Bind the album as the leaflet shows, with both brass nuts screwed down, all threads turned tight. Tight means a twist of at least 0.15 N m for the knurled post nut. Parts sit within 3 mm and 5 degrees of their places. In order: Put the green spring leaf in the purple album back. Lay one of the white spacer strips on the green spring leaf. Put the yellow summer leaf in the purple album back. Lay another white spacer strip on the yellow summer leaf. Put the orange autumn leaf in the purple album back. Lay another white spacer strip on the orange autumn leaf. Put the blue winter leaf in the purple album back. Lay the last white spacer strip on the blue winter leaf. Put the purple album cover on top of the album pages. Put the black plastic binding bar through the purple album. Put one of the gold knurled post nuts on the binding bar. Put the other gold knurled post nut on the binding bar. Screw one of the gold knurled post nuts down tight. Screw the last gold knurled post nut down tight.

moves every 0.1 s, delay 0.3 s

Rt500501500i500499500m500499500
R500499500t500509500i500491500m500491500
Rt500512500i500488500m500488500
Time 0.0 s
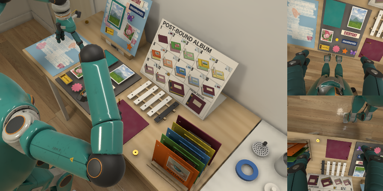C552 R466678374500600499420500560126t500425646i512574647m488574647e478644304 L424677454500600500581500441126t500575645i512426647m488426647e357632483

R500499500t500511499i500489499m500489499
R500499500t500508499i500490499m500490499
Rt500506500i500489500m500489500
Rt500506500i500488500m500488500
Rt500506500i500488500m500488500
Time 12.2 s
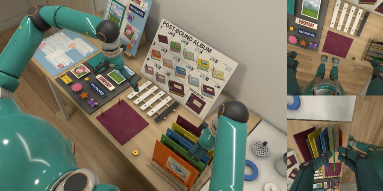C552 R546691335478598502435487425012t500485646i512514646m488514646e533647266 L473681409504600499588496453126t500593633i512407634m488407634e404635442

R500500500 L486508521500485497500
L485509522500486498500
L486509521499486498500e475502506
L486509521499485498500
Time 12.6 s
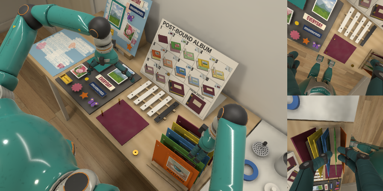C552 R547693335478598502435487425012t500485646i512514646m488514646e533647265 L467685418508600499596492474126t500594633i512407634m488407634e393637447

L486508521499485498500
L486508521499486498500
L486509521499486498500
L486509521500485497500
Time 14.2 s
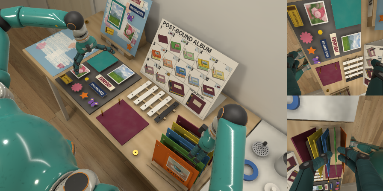C552 R547693335479598502435487425012t500485646i512514646m488514646e533647265 L445698450519598505585481549126t500594633i512407634m488407634e360644450

R500503499 L500500500
R500507498499500500500
R500512497
R500514498
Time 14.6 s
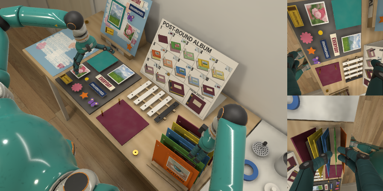C552 R547693335479598502435487425012t500485646i512514646m488514646e533647265 L445698450519598505585481549126t500594633i512407634m488407634e360643450

R500514498
R500513498
R500510499
R499507499t500505500i500496500m500496500
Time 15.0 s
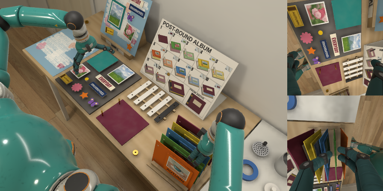C552 R547699334478598501435486425012t500485646i512514646m488514646e532648264 L445698450519598505585481549126t500594633i512407634m488407634e360644450

Rt500506500
R500501500t500506500i500495500m500495500
Rt500506500i500495500m500495500
Rt500505500i500495500m500495500
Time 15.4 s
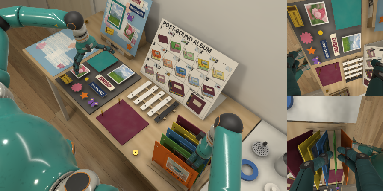C552 R547702334479598501435487425006t500488646i512511646m488511646e532648264 L445698450519598505585481549126t500594633i512407634m488407634e360644450

Rt500501500i500495500m500495500
Rt500512494i500491496m500492496
Rt500524485i500483490m500483490
R500500500t500532477i500477486m500477486
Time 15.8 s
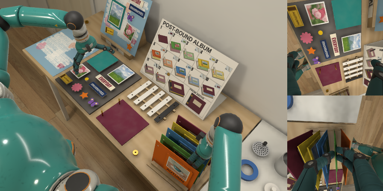C552 R547702334479598501435487425000t500492647i512508647m488508647e532648264 L445698450519598505585481549126t500594633i512407634m488407634e360644450

R500496501
R501491501t500530479i500476487m500477487
R501484503
R500479505
R494476511
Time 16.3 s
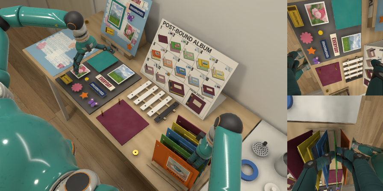C552 R547702334478598501435486425000t500494645i512507646m488506646e532648264 L445698450519598505585481549126t500594633i512407634m488407634e360644450

R484476517
R473480526e505494519
R464485534e506492526
R457487539
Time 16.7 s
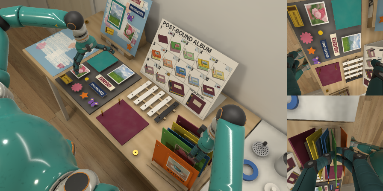C552 R545692337479598501435487425000t500494645i512507646m488506646e534647268 L445698450519598505585481549126t500594633i512407634m488407634e360644450

R455488540
R458490538499502502500
R463492534498503504500 L501500499
R472495527497505508500 L504499495501501499500
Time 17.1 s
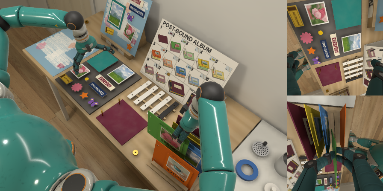C552 R529685353479598501435487425000t500494645i512507646m488506646e537644282 L445698450519598505585481549126t500594633i512407634m488407634e360644450

R481499521495508512500e500499524 L507496489501503497500
R491503514493511516500e501504516 L513493479502505496500
R497504509492512518500e502508510 L519490470502507494500
R499506507492512519500e503512508 L525487463503509493500
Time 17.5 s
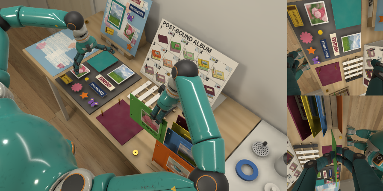C552 R514682367471596498432478430000t500494645i512507646m488506646e538644297 L447698449520598506586480548126t500594633i512407634m488407634e361643450

R499506507492513519500 L527486459503511492500
R499505507492513519500 L528485457503511491500e524491498
R499506507491513519500 L529485456503511491500e527489497
R499507506491513519500 L529486456504511491500e530490496
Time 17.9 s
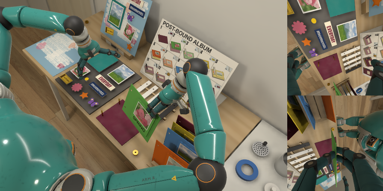C552 R511684371445584495430451448000t500494644i512507646m488506646e539648301 L456693435529595507588470536126t500594633i512407634m488407634e368641450

R498507506491513519500 L529486457504511491500e531491495
R498507506491513519500 L528489459503511492500e531493494
R498505507492513519500t500529481i500476486 L527492464502510493500
R498505506492512517500e503523495 L524501473502507495500
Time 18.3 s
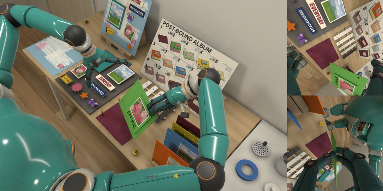C552 R510686374423564499439427469000t500494644i512507646m488506646e540655302 L469686416543590506588457519126t500594633i512407634m488407634e381637448

R498505505493510514500e503525496 L522509482501504496500
R499504503495507510500e502518497 L518515491500502497500
R499502502498504507500e501511497 L513518498500501499500
R499500501499502503500 L508514501
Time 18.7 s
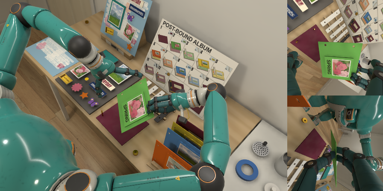C552 R509688377410542508457410489000t500494645i512507646m488506646e541664301 L481685402552586504585448506126t500594633i512407634m488407634e394636446

L505510501
L503504500
hold
hold
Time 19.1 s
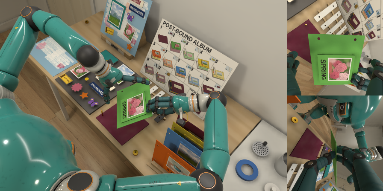C552 R509689378407535511465407495000t500494645i512507646m488506646e542666300 L486691401553585503585447505126t500594633i512407634m488407634e398639446

hold
L503502502500500501500
L506505504499499502500
L508509504499498503500
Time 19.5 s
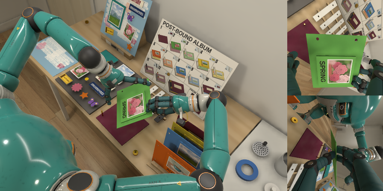C552 R509689378407535511464407495000t500494645i512507646m488506646e542666300 L487692400553585503585447505126t500594633i512407634m488407634e399640446

L509511503
L507510501
L504508500
R500500500 L502504501
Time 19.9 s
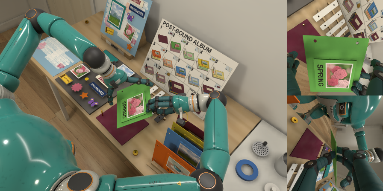C552 R509689378407535511464407495000t500494645i512507646m488506646e542666300 L490695402550587503586450507126t500594633i512407634m488407634e402642445

hold
hold
Lt500494504i500504502m500504502
Lt500487509i500512508m500512508
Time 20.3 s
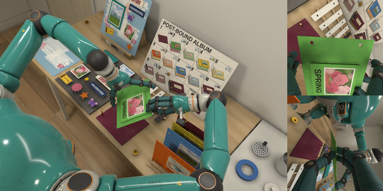C552 R509689378407535511464407495000t500494645i512507646m488506646e542666300 L491697402550587504586450507126t500594633i512407634m488407634e403643445

Lt500487509
Lt500490507i500511508m500511508
Lt500496502i500502501m500502501
Lt500486505i500509503m500510503
Lt500475508i500517506m500518506
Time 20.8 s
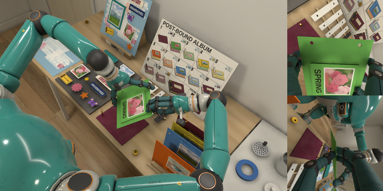C552 R509689378407535511464407495000t500494645i512507646m488506646e542666300 L491697402550586504586450507126t500585639i512414639m488414639e403643445

Lt500474509i500519507m500519507
Lt500473509i500520508m500520508
Lt500474509
hold
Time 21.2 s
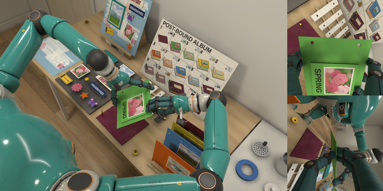C552 R509689378407535511464407495000t500494645i512507646m488506646e542666300 L491697402550586504586450507126t500583640i512416640m488416640e403643445

R500500500501500500500
hold
Rt500522487i500480489m500482490
Rt500508496i500493497m500493497
Rt500499500i500501500m500501500
Rt500498500i500502500m500502500
Rt500497500i500503500m500503500
Rt500497500i500504500m500504500
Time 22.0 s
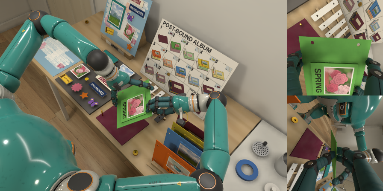C552 R509689378407535512464407495000t500493645i512508646m488507646e542666300 L491697402550586504586450507126t500583641i512416640m488416640e403643445

Rt500493500i500505500m500506500
hold
hold
hold
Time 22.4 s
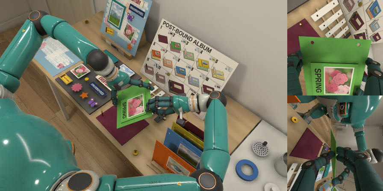C552 R509689378407535512464407494007t500488645i512512646m488511646e542666300 L491697402550586504586450507126t500583641i512416640m488416640e403643445

R501500500
R503499499
R507497499e500504502 L500500499500500501500
R512495499499501499500e500506503 L499502499499498502500
R515494501498502498500t500495500i500505500m500505500e500504504 L497504500498496503500
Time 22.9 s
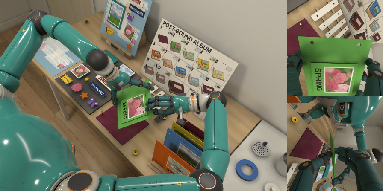C552 R509689378407535512464407494013t500484645i512515646m488514646e542666300 L491697402550586504586450507126t500583641i512416640m488416640e403643445

R515495503497503495500t500492500i500508500m500509500e500497505 L494509500497493505500
R513495506495505491500 L491512500496490508500
R509495509493508487500i500505500 L489514500496487510500
R505498512492510485500 L488517499495485511500
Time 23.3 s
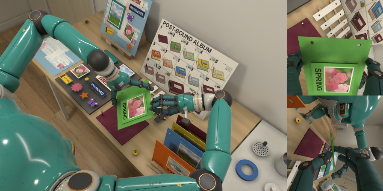C552 R515687378408537513462407497018t500482645i512517646m488517646e541668301 L490699402547588504588453512126t500583641i512416640m488416640e404643445

R503499513492510484500 L488517499494485511500
R503499513491510483500 L487517500494485512500e508501496
R503499513491510483500 L487518500495485512500e508503497
R502499513491511484500 L488517500495485511500e507506498
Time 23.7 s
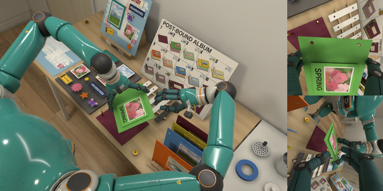C552 R518686382419556518445417512030t500476645i512523646m488523646e541661302 L485706402532595505589468533126t500583641i512416640m488416640e408644444

R502499514492511484500 L488518500495485511500
R502501514492510484500 L489519500495486511500
R502504513491510484500 L491520500496489509500
R502506513491510483500 L494518500497492506500
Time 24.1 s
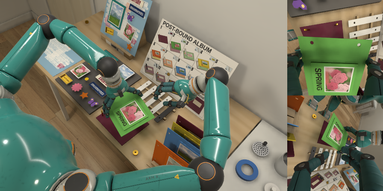C552 R520686388439577520430436533030t500476645i512523646m488523646e539653306 L479713402514599502583487555126t500583641i512416640m488416640e411646443

R502510514491510484500 L496518500498495503500
R502513514491510484500 L498516500
R502515514491510484500 L500511500
R502515514492510484500e490490522 L500507499500500500500
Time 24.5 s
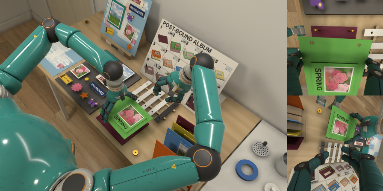C552 R522689394463592515424460551030t500476645i512523646m488523646e537648313 L475722402502600498574500567126t500583641i512416640m488416640e413651443

R502513512493509485500e489489522 L500503500
R502512510494508487500 Li500520508m500521508
R501508508495506491500
R501505505497504495500
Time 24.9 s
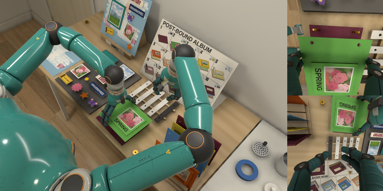C552 R524695400487599506426486566030t500476645i512523646m488523646e533644323 L475727401502600498573500568126t500583641i512416640m488416640e413653443

R501502502499501497500
R500501500500500499500
hold
hold
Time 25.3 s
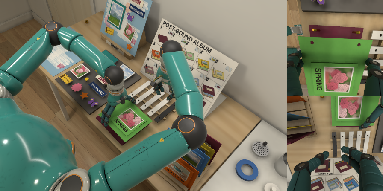C552 R524698403500600500431499572030t500476645i512523647m488523646e530643328 L475727402502600498573500568126t500583641i512416640m488416640e413653443

L498500502
L496500504
L494501506
L493501507
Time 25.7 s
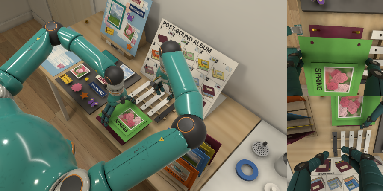C552 R524699403500600500431500572030t500476645i512523647m488523646e530643328 L475727402502600498573500568126t500583641i512416640m488416640e413653443

L493502508
L494502507
L496502504
L498502503
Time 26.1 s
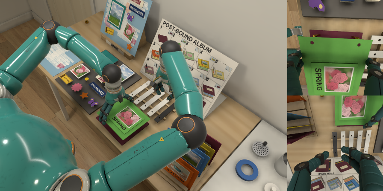C552 R524699403500600500431500572030t500476645i512523647m488523646e530643328 L472727405502600498573500568126t500583641i512416640m488416640e409653445

hold
hold
hold
L499501499501501500500
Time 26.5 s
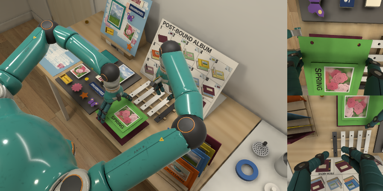C552 R524699403500600500431500572030t500476645i512523647m488523646e530643328 L471728406502600498573500568126t500583641i512416640m488416640e408654446

L499502499
L500503500
L500503500
L500503500
L500502500
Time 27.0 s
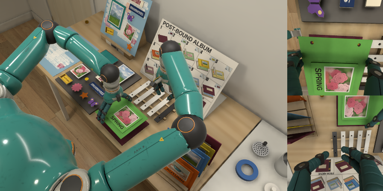C552 R524699403500600500431500572030t500476645i512523647m488523646e530643328 L470729406502600499574500568126t500583641i512416640m488416640e408654446

L500501500
hold
hold
L500501500
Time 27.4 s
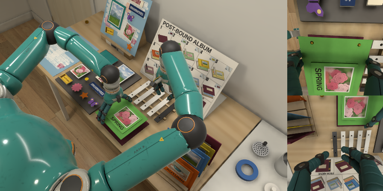C552 R524699403500600500431500572030t500476645i512523647m488523646e530643328 L470730406502600499574500568126t500583641i512416640m488416640e409655446

L500502500
L500506500
L500509500
L500512500
L500512500e503503499
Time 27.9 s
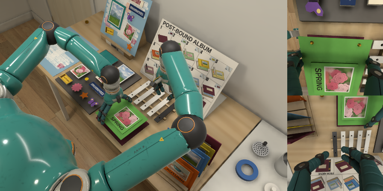C552 R524698403500600500431500572030t500476645i512523647m488523646e530643328 L470731406502600499574499567126t500583641i512416640m488416640e409655446

L500510500
L501507500
L500504500
hold
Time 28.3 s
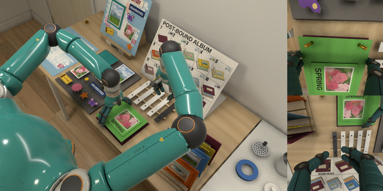C552 R524699403500600500431500572030t500476645i512523647m488523646e530643328 L471736406502600499574500568126t500583641i512416640m488416640e410657446

hold
L500500500t500488505i500510504m500510504
Lt500501500i500500501m500500501
Lt500501499i500498499m500498499
Lt500502498i500497498m500497498
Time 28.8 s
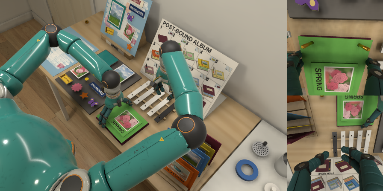C552 R524698403500600500431500572030t500476645i512523647m488523646e530643328 L471737406502600499574500568126t500583641i512416640m488416640e410658446

Lt500503498i500497497m500496497
hold
Lt500504497i500499499m500499499
Lt500502498
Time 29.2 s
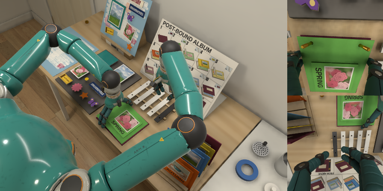C552 R524699403500600500431500572030t500476645i512523647m488523646e530643328 L471737406502600499574500568126t500586639i512413639m488414639e410658446

L500498500
L500494500i500499500m500499500
R498501502 L499487501
R495503506 L498479501
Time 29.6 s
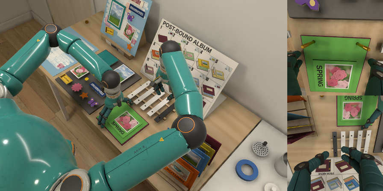C552 R524699403500600500431500572030t500476645i512523647m488523646e530643328 L471737406502600499574500568126t500590636i512412637m488412637e410658446

R491506513 L496471505
R486509520 L491464511
R480512527 L485461518500500499500t500504497i500496497m500496497
R476515532 L480460526501502499500
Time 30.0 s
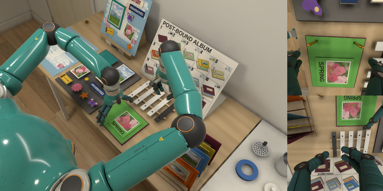C552 R523699405500600500431500572030t500476645i512523647m488523646e529644331 L470730407502600499574499567126t500590636i512411637m488411637e407653446

R474516535e477507536 L477464535501504498500
R474516535 L476470542502505496500e452487507
R474515535500500500500 L475476547503507495500e449491505
R474516535 L475479551504509494500e448497503
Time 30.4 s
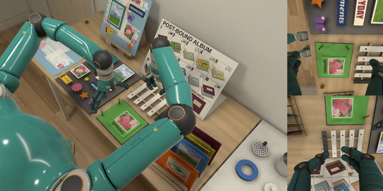C552 R514705417500600500431500572030t500476645i512523647m488523646e521647345 L463713416504600500575497566126t500593633i512408635m488408635e392645450

R476518532 L477484549504509494500e453502501
R479517529 L480486544504508494500e461501498
R484519523 L484489534503506495500e470501497
R489522515 L489492523502504497500e481499497
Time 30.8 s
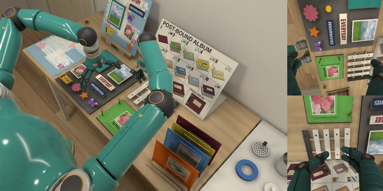C552 R502713433500600499431500572030t500476645i512523647m488523646e507653360 L452702437513599503582488557126t500594633i512407634m488407634e370644451

R494521509 L495496513501502499500e491498498
R499520504 L499499504e498501500
R501517500 L500500500e500500500
R500510500
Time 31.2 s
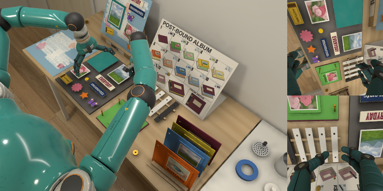C552 R496721441500600499431500572030t500476645i512523647m488523646e497660367 L445698451519598505585481549126t500594633i512407634m488407634e360643450

R500505500
hold
R500501500
hold
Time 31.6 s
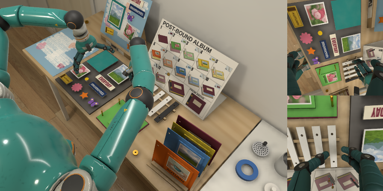C552 R496727442500600500431500572030t500476645i512523647m488523646e498662367 L445698451519598505585481549126t500594633i512407634m488407634e360643450

hold
R501504499
R502508499
R504512499
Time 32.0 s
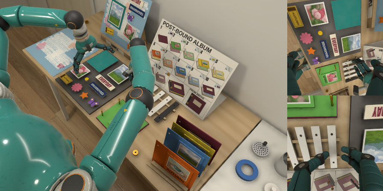C552 R496728442500600500431500572030t500476645i512523647m488523646e498663367 L445698451519598505585481549126t500594633i512407634m488407634e360643450

R504514500
R502515500500501500500
R500513500
R500509500
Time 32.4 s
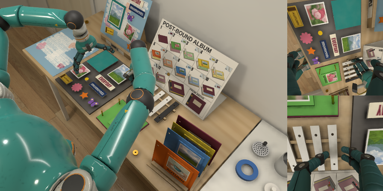C552 R497732441500600500431500572030t500476645i512523647m488523646e498665367 L445698451519598505585481549126t500594633i512407634m488407634e360643450

R500506500
R500503500
R500502500
Rt500504500i500495500m500496500
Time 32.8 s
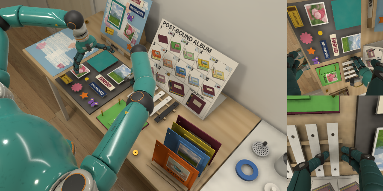C552 R497737441500600500431500573030t500476645i512523647m488523646e498668367 L445698451519598505585481549126t500594633i512407634m488407634e360643450

hold
Ri500495500m500496500
Rt500504500i500496500m500496500
Rm500496500
Rt500499500i500499500m500501500
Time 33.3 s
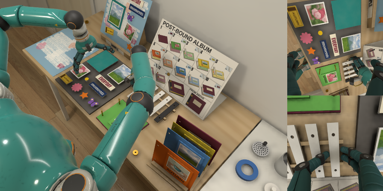C552 R498737441500600499432501573025t500478645i512519647m488520646e498668367 L445698451519598505585481549126t500594633i512407634m488407634e360643450

Rt500506498i500495498m500496499
Rt500514495i500489496m500491497
Rt500519493i500486495m500486495
Ri500487495
